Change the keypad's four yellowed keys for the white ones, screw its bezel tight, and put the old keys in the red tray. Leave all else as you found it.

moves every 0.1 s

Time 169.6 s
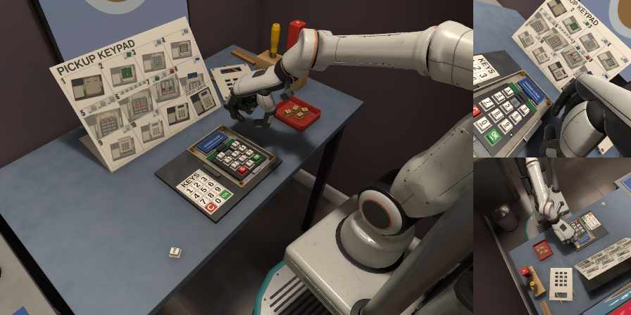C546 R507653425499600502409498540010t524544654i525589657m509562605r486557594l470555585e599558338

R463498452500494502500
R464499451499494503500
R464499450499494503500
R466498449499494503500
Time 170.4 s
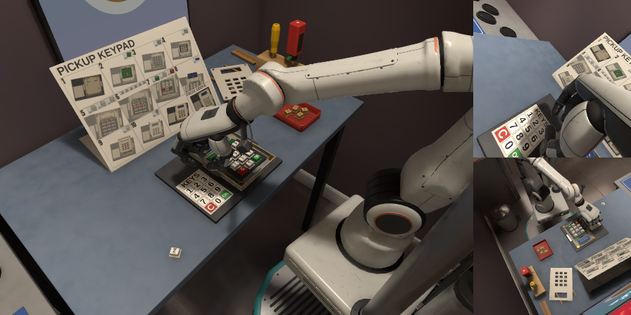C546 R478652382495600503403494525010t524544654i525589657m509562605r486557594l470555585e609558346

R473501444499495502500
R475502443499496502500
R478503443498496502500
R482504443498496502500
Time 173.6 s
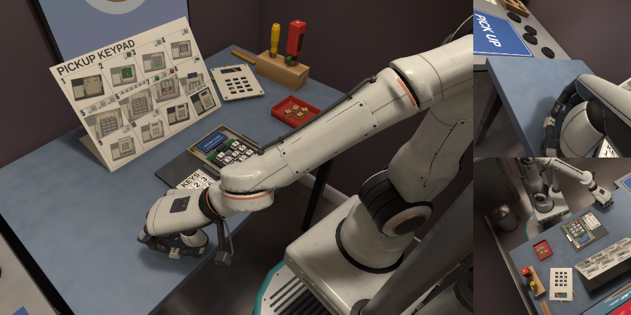C546 R467668335492600501402492515010t524544654i525589657m509562605r486557594l470555585e593555355

R501500501
Rt500505500i500494499
hold
hold
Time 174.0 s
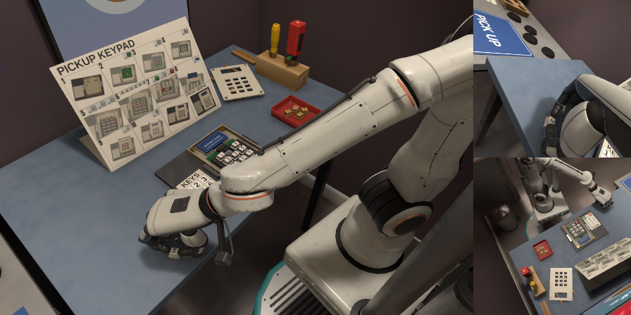C546 R467668335492600501402492515004t524548654i525585657m509562605r486557594l470555585e593555355

Rt500499500
R501497500t500500499i500497499m500500499r500500499l500500499
R501495500t501501498m500500496r500500496l500501497
R501493500t501503499i501496499m500500495l501500496
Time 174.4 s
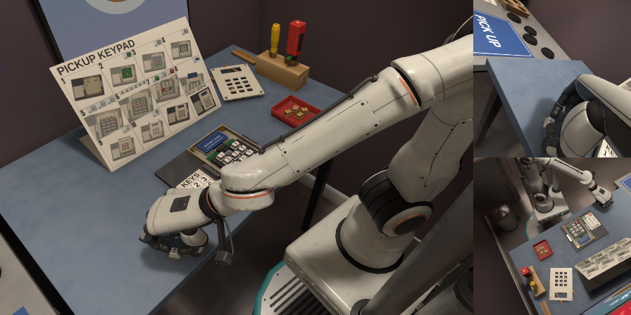C546 R467667335492600501402491515003t525548654i525583656m509562603r486557591l470556582e593555355

R501492501t501504499i501496498m500500495r500500496l501501496
R501490501t500505499i501495498m500500495r500500496l501501497
R501486501t500506498m500500496r500500496l500501497
R501487500i501494498m500500496r500501496l500501497
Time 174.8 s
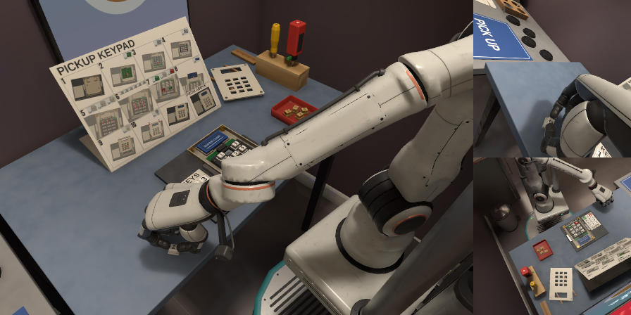C546 R467662335491600501402491515003t525548654i526583657m509562597r486557587l470557578e596556356

Rt500507497i501493497m500500496r500501496l500501497
Rt500508497i501492497m500501496l500501497
Rt501509497i501492496m500501497r499501497l500501497
Ri501491496m500501497r499501497
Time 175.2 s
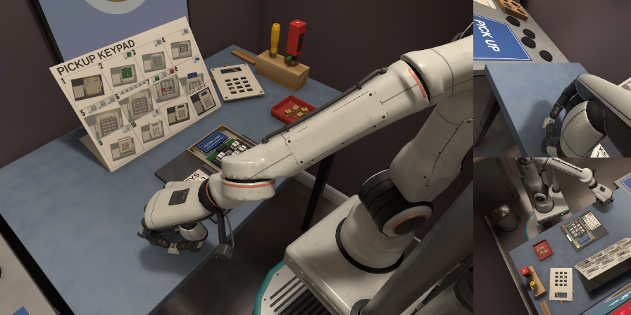C546 R467662335492600501402492515003t524548655i525582657m509563592r486558583l469558574e596556356

R502496503500501500500
R504491508500504500500t501509496m500501498r500502498l500501498
R507487517499509500500
R511487527498516499500
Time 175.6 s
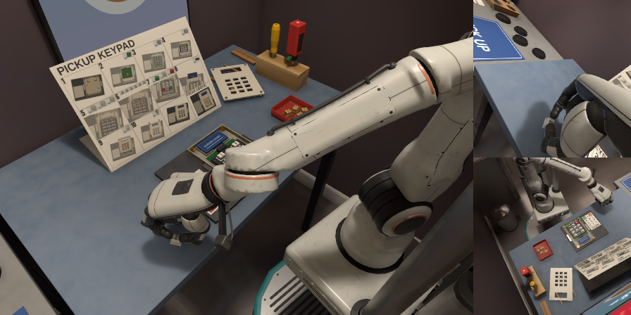C546 R469658340492600501404492525004t524548655i525582657m509564590r486560580l469560572e600556357

R514490534497523498500
R515492538497529498500m500500499r499501499
R515493539497532498500
R515494538497533498500
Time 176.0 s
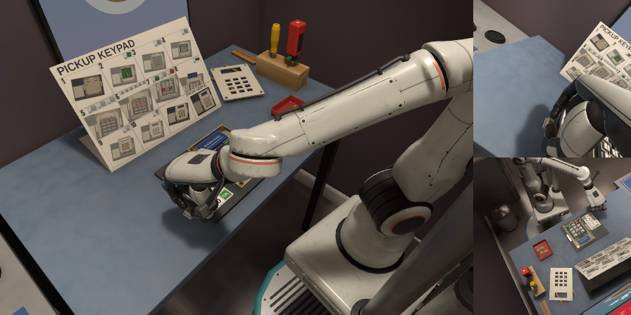C546 R475655356493600497423497563004t524548655i525582657m509564589r485561580l469560572e604557357

R515495537497534498500
R514496535497535498500
R514497533497534499500
R514497533497534500500
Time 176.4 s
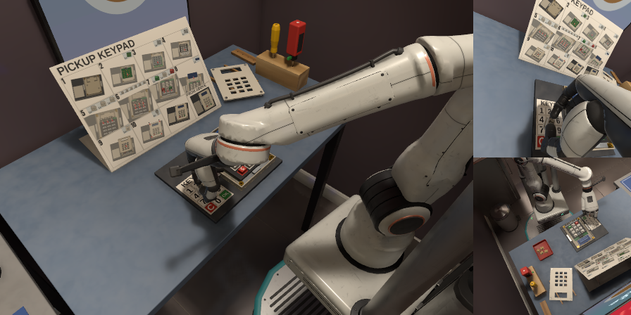C546 R481653370491599494464502593004t524548655i525582657m509564589r485561580l469560572e602556356

R515498534497534500500
R514498534497534501500
R515499534498534501500
R516499535498534501500
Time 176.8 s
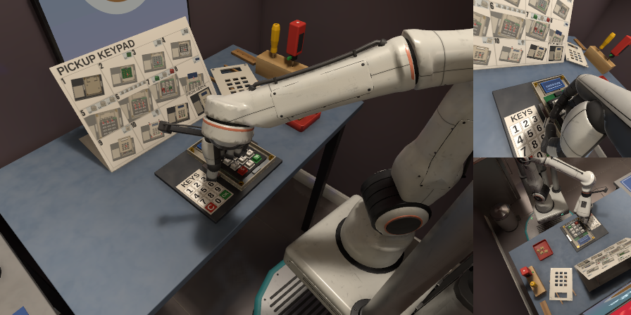C546 R487652385485599494514508599004t524548655i525582657m509564589r485561580l469560572e596556354

R516500536498534502500
R517501538499533503500
R517502539500530502500
R516504538500527502500
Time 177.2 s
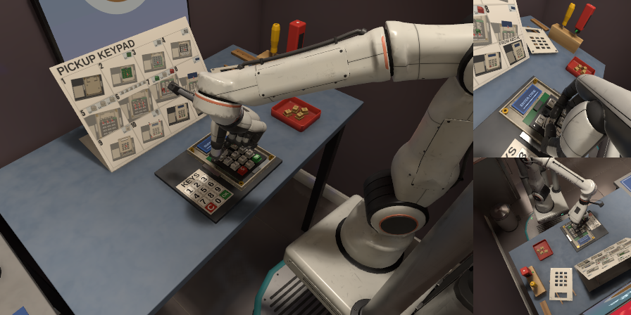C546 R493652402478598500556513582004t524548655i525582657m509564589r485561580l469560572e590555354

R513508530500520501500
R508511519501512500500
R504510510501506500500
R502505504
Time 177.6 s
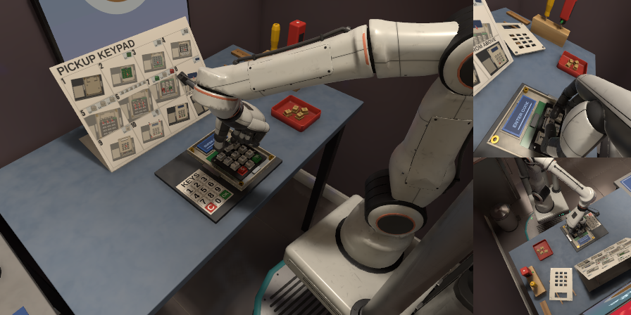C546 R496657409477597503569514571004t524548655i525582657m509564589r485561580l469560572e585555355

hold
hold
R500502502500499500500
R500504503500498501500
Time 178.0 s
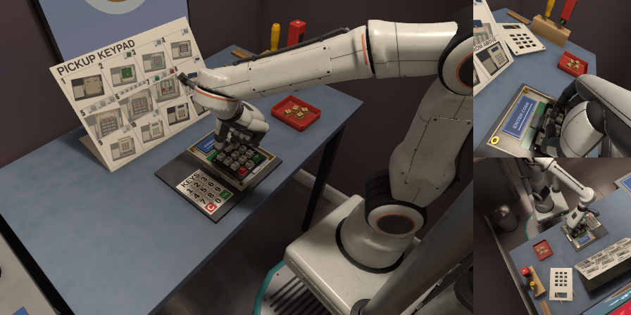C546 R496657410477597503568514572004t524548655i525582657m509564589r485561580l469560572e585555355

R500505503
R501505501
R502504500
R503503500
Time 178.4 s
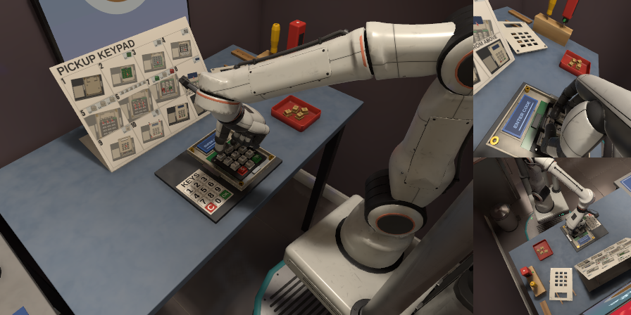C546 R496659410477597503567514573004t524548655i525582657m509564589r485561580l469560572e585555355

R503502500
R503502500499500499500
R501501500499500495500
R499500501499500491500
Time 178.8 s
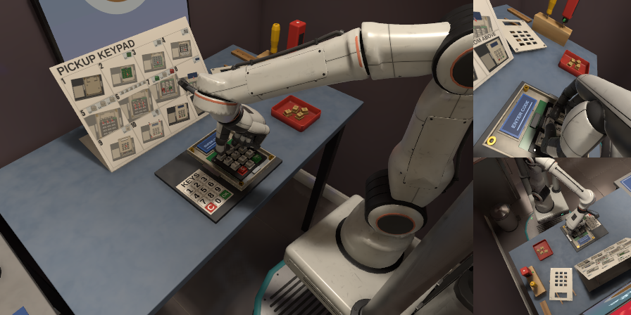C546 R497660410482598502568511573004t524548655i525582657m509564589r485561580l469560572e583555355

R497501500499500488500
R496501500500500487500
R497501501500499488500
R498501501500499490500
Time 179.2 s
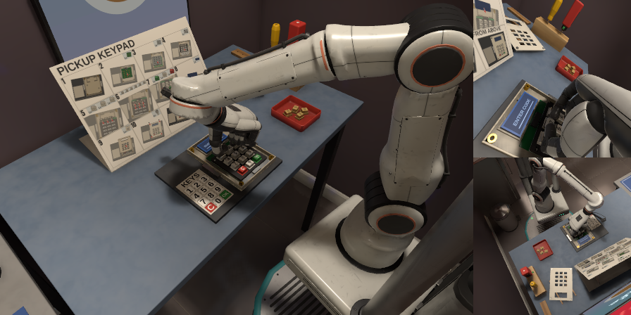C546 R496661410499600502568499573004t524548655i525582657m509564589r485561580l469560572e571557358

R499501500500500494500
R500501500
hold
Rt501508496i501494497
Rt500503499i500498499
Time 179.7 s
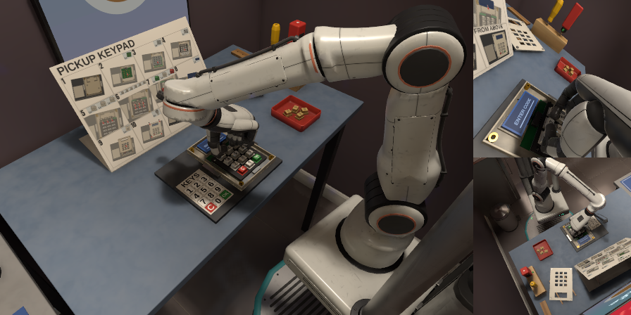C546 R496661410503600502569497573004t524548655i525582657m509564589r485561580l469560572e567558359

Rt500499500i500501500
Rt500498500
Rt500497500i500502500
hold
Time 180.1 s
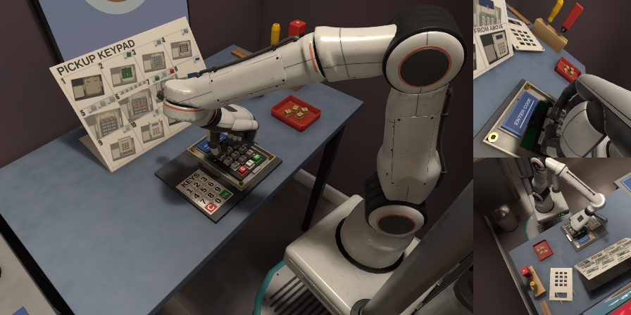C546 R496661410503600502569497573006t524546655i525583657m509564589r485561580l469560572e567558359

R501499500i500502500
R501497500
R501493500t500497500i499502500
R502489498i499505500m500499506r500497504l501498504
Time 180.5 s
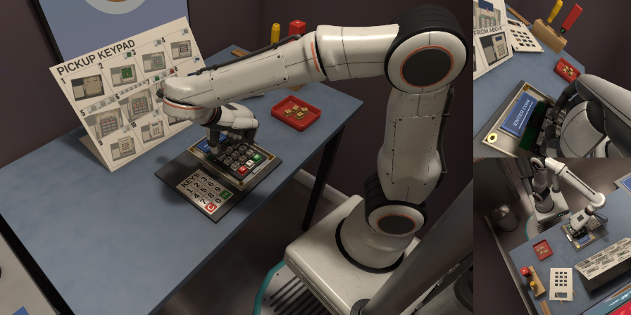C546 R496659410503600502569497573009t524544655i525586657m509564589r485561580l469560572e568558359

R503486497t500499500m500499508r501496505l500498504
R504485496m500499508r500498508l501497508
R505485496m500500509r500499505l501499505
R505485497i500499500m500499508l501500505
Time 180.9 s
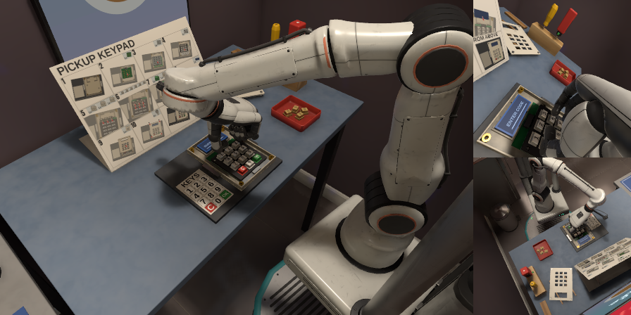C546 R497653408503600502569497573011t524544655i525590657m509562601r486557588l469556580e572557358

R504487497m500499505r500500503l501500502
R503492498m500500503r500500503l500500502
Rr500500503l500500502
R501499500i500500499r500500503l500500502
Rr500500503
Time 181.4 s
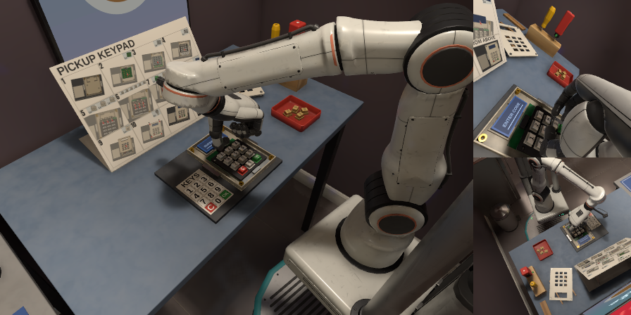C546 R498650407503600502569497573010t524544655i525589657m509562605r486557592l469557583e574556357

Ri500501500l501499501
Rt500493507i499513505m499501506r500500503
Rt500465519i496543508m498517530r499504521l501498509
Rt498431513i497564502m496563553r495537556l499508540
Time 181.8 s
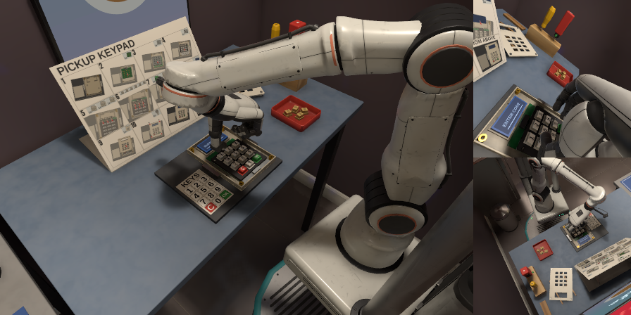C546 R498650407503600502569497573050t524523670i522618665m507570625r485558607l470554590e574556357

Rt496418489i505573488m497607539r494593558l492556563
Rt496441479i504544488m499597513r495614528l486614531
Rt498471480i504523490m500557492r501583497l486612490
Rt501490491i504511493m501523491r503535489l493562473
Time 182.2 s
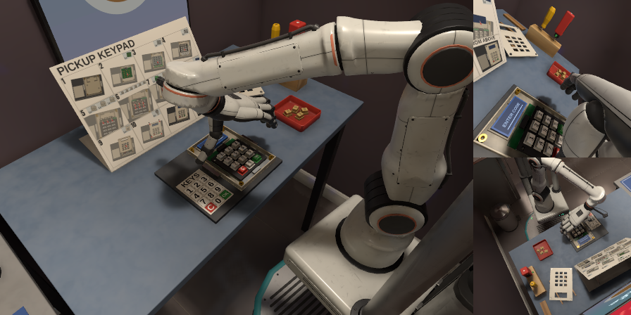C546 R498650407503600502568497573136t520450652i527678652m505677653r481673650l455670628e574556357

Rt501496495m500511495r502517491l501514487
Rl501506492
R502499501t500502500i501499502m500498503r500502501l503497503
R506495502t500509505i500492509m500491510r500491510l503492508
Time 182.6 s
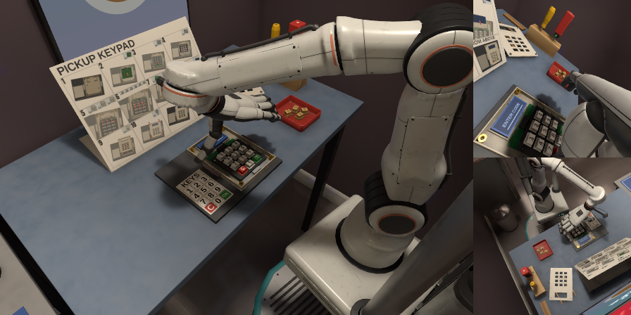C546 R498650407503600502569497573136t521449650i530683649m506683651r482683646l458674623e574556357

R510492505500501501500t500511511i500489512m500488512r500487512l503489512
R515492516500503501500t500513512i500488512m500488512r500487512l502491509
R518494528501504500500t500511509i500488511m500489510r500493506l500497503
R519497540501505500500t500509506i500494505m500494505r500495504l500497503
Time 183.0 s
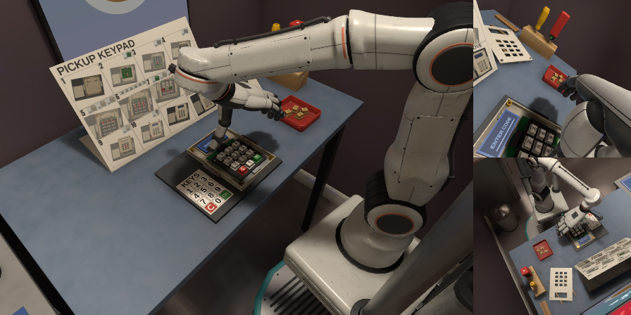C546 R504647416502600502572497570136t521464663i530668664m506668666r482669660l460664633e577556357

R518499549502507500500t500505503i500497502m500498500r500496503
R517500554502509500500t500501500i500496501m500497500
R515501557502510500500t500492495i500498502m500498501r500499501
R513503558503511500500t500497498
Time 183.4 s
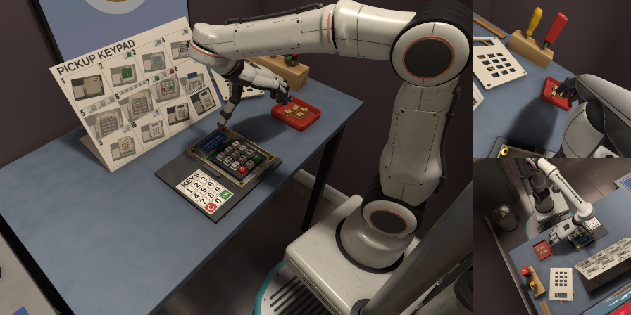C546 R511647440501600502581498559136t521463663i530665666m506665667r482666662l460662635e573557362

R511504559504511500500t500502501m500500501
R509505559504511500500t500505502
R507505558504511500500t500505502i500496501m500498501
R504506558504511500500t500501500i500499500m500500501
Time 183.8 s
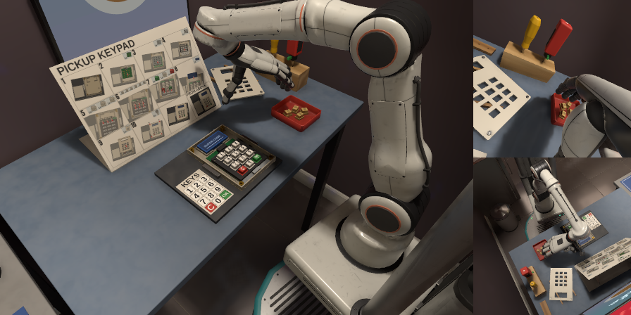C546 R514650465502600505589496544136t521469665i530663667m506664668r482666662l460662635e563561375

R501507559503510500500i500501500m500501500
R496509556503509501500i500502499
R491510552503507501500
R484510542503505500500
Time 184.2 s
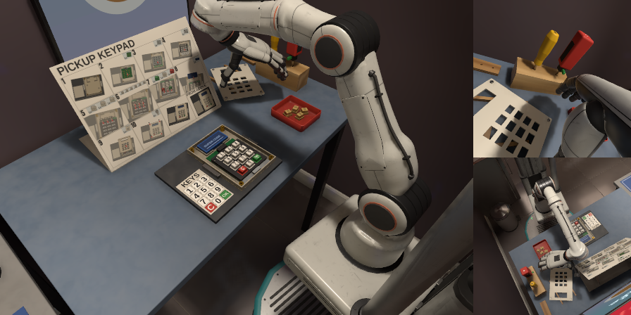C546 R511654489503600507594495532136t521468665i530664666m506666668r482666662l460662635e551573393

R480510530503504500500
R483511516
R489510506502501501500
R495506501
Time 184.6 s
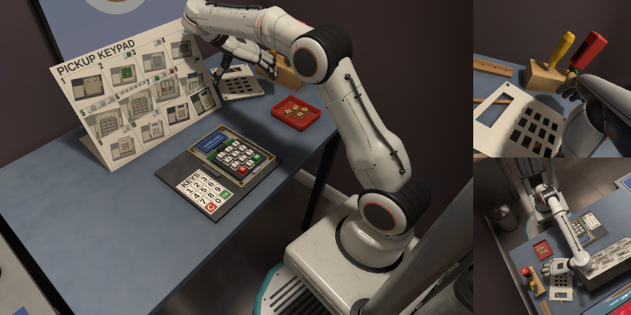C546 R505658495503600508596494529136t521468665i530664666m506666668r482666662l460662635e544583401

hold
hold
hold
R500499500
R500501500
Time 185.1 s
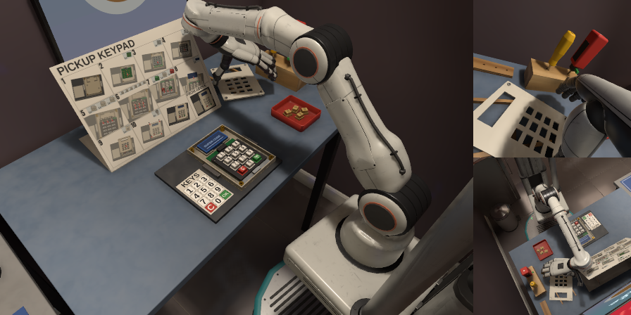C546 R504658495503600509596495529136t521468665i530664666m506666668r482666662l460662635e544583401

R501509499
R501516499
R501515499
R501508500
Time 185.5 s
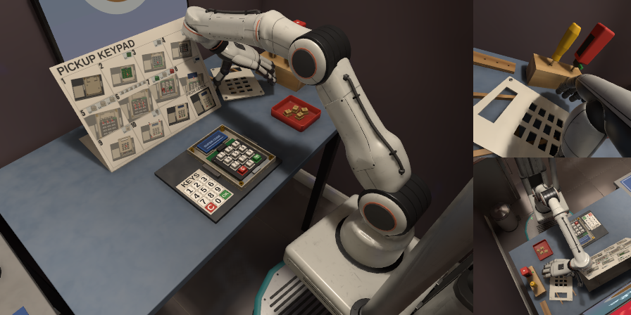C546 R504664495503600509596495529136t521468665i530664666m506666668r482666662l460662635e543584402

R501505499
R501504499
hold
hold
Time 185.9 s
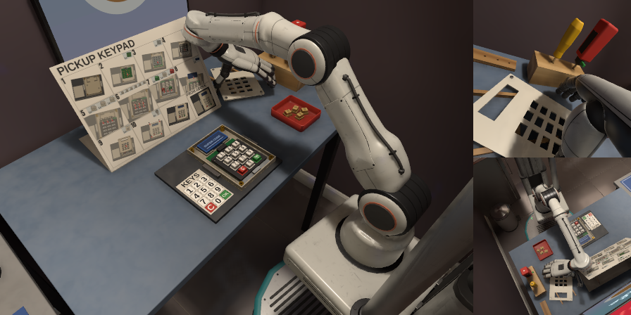C546 R504666495503600509596495529136t521468665i530664666m506666668r482666662l460662635e543584402

Rt500502502i500498502m500496503r500497502l500496503
Rt500508506i500493506m500491506r500492506l500491507
Rt500511508i500489508m500487508r500488508l500488509
Rt500510506i500487508m500487507r500488508l500489508
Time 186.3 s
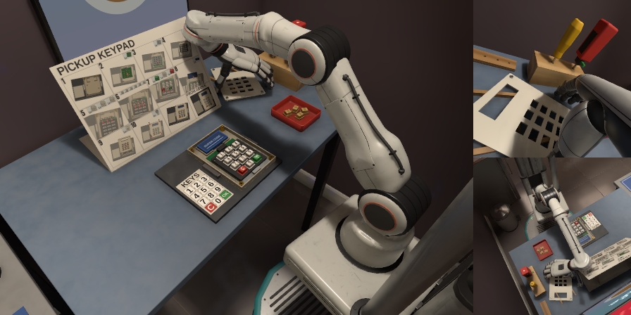C546 R504666495503600509596495529136t521476671i530657673m506655675r482657669l460652643e543584402

Rt500496496i500485506m500488504r500488505l500490506
R501500500i500485504m500488502r500488503l501490506
Rt500492495i500489502m500490501r500489501
Ri500506498r500494500
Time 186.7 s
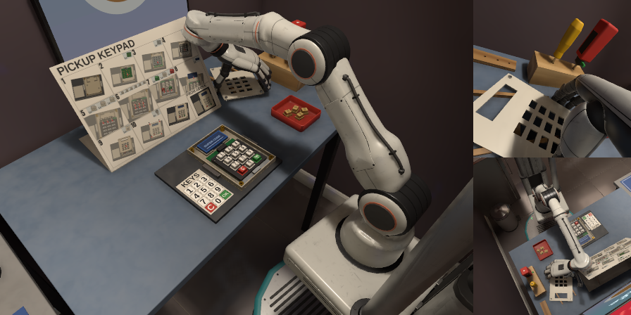C546 R505666496503600509596494529136t521470667i530640678m506642678r482642673l461640649e543584402

Rt500498499i500510498m500494500r500495500l500498501
Rt500504501i500497501m500499500
Rt500510503i500487502m500498500l500499501
R501499499500500501500t500515505i500484503m500497501
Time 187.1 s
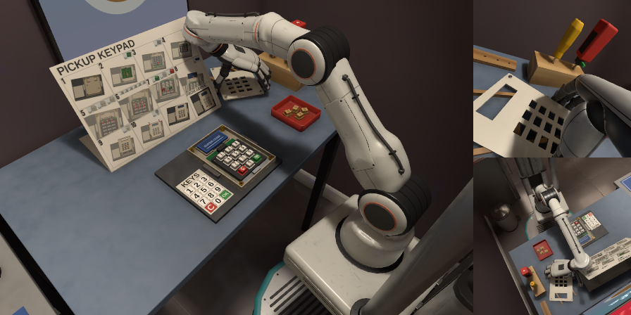C546 R504666495503600509595494529136t521474668i530639678m506640678r482640673l461639650e543584402

Rt500514505i500491502m500496501r500497500l500498501
R500500499i500490502m500494501r500496501l500498501
Rt498509503i500487502
R500499500m500492500
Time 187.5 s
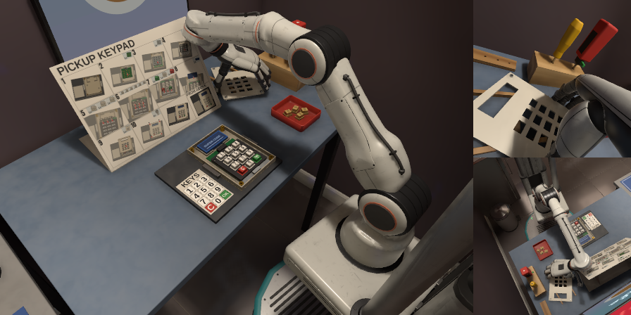C546 R504666495503600509596495529136t523477671i530641678m506641678r482641673l461636651e543584402

R500498500t497509502
R500497499
R501495499
R501495499
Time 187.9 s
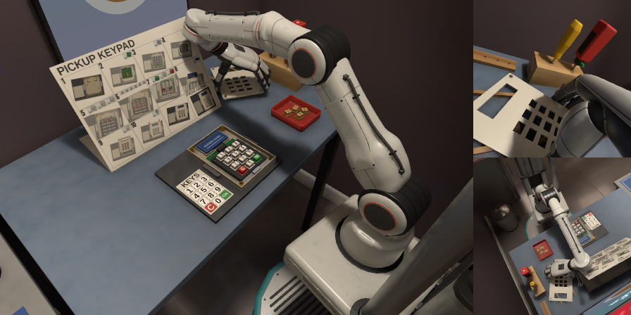C546 R504665495502600509596495529136t523476671i530640678m506640678r482640673l461636651e543584402

R501495500t496509502m500494501
hold
R501497500
hold
hold
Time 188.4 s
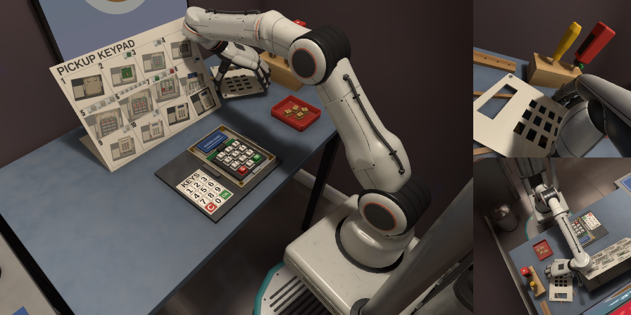C546 R504664495503600509596495529136t522476670i530640678m506640678r482640673l461636651e543584402

hold
hold
hold
R501499498t497508501r501496501
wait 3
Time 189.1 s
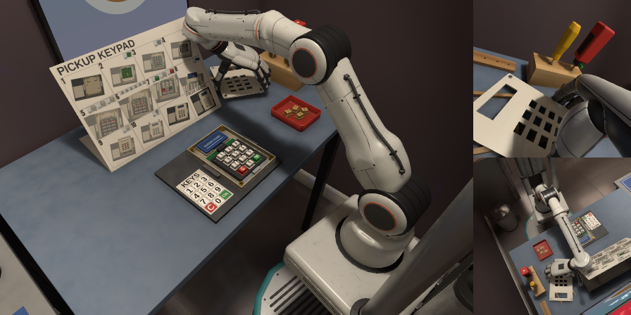C546 R504664495503600509596495529136t521476670i530639678m506640678r483640673l461636651e543583401

R501494500
R501489500
R501482499
R502476500
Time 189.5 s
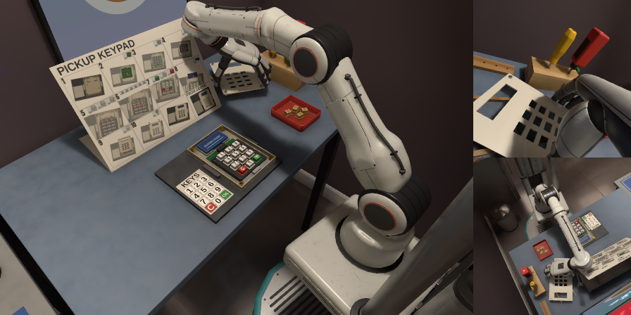C546 R504658495503600509596495529136t521476670i530639678m506640678r483640673l461636651e544583401

R503469500500498500500
R506463500
R507456498500497500500
R508452496500497500500
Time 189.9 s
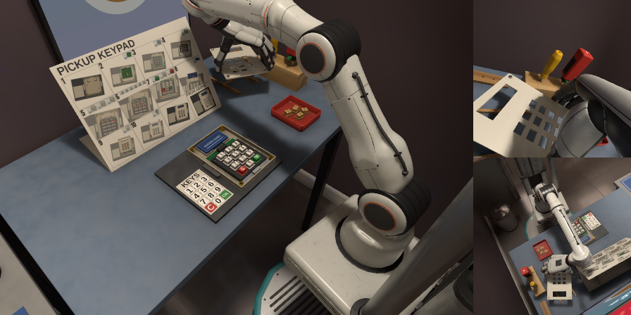C546 R506642495502600509594495533136t521476670i530639678m506640678r483640673l461636651e546579399

R508447492500496501500
R508445488500496500500
R507444483500495500500t499508502r500497500
R506447477500494500500
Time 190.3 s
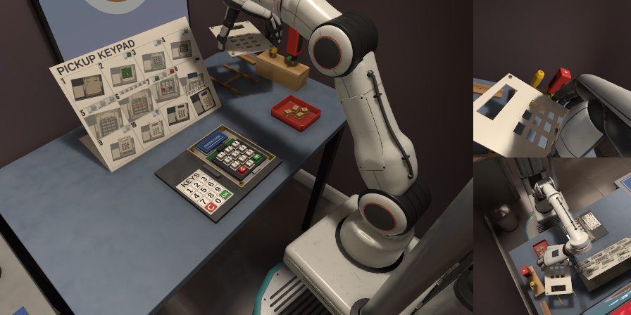C546 R509618489501600509592495539136t521476670i530639678m506640678r483640673l461636651e551573393

R505449471500494500500
R504453465500494500500
R503459459500494500500i499488502r500496501
R501465453499494500500
